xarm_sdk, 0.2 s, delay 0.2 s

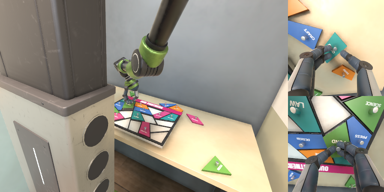R 425 138 862, -2 2 -100, -22 97 2, 1, tips 0 -8 145, 12 10 147, -12 9 147. L 400 435 851, 0 0 -100, 26 96 0, 21, tips 0 20 146, 12 -19 147, -12 -18 147. Base. Camera -284 -296 1267, 83 40 -40, 46 -88 8
right.set_servo_cartesian([424.6, 137.6, 862.3, 178.8, -0.6, -167.1])
right.set_gripper_position(4)
right.move_thumb(0.0, -7.8, 145.4)
right.move_index(11.5, 10.5, 146.7)
right.move_middle(-11.5, 9.3, 146.6)
left.set_servo_cartesian([400.2, 435.4, 850.8, 179.9, 0.0, 164.8])
left.set_gripper_position(142)
left.move_thumb(0.0, 19.6, 145.7)
left.move_index(11.5, -18.8, 146.9)
left.move_middle(-11.5, -18.3, 146.6)
base.move(0.0, 0.0, 0.0)

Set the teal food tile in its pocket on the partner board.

right.set_servo_cartesian([424.7, 137.3, 853.0, 178.4, -1.2, -167.6])
right.set_gripper_position(2)
right.move_thumb(0.0, -5.0, 144.4)
right.move_index(11.5, 7.6, 145.7)
right.move_middle(-11.5, 7.5, 145.9)
left.set_servo_cartesian([399.4, 434.6, 833.7, 179.9, 0.0, 164.8])
left.set_gripper_position(62)
left.move_thumb(0.0, 13.6, 145.7)
left.move_index(11.5, -12.8, 146.9)
left.move_middle(-11.5, -13.3, 146.5)
base.move(0.1, 0.0, 0.0)
